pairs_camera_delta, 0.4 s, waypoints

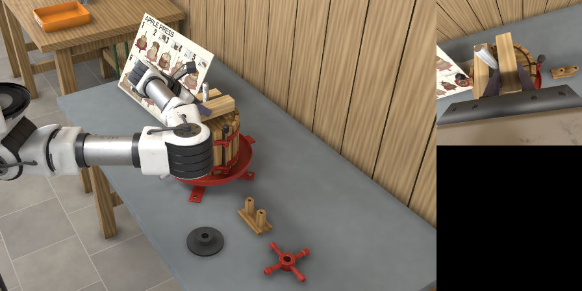R -43 -103 1425, 62 30 73, 53 52 -67, 36. Base. Camera 1048, 0 -79 -61

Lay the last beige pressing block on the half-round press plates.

position x=-1 y=+8 z=+6 rotation rx=+0.1 ry=+0.0 rz=-0.1 grip=+15 | base forward=+0 left=+0 turn_left=+0.0
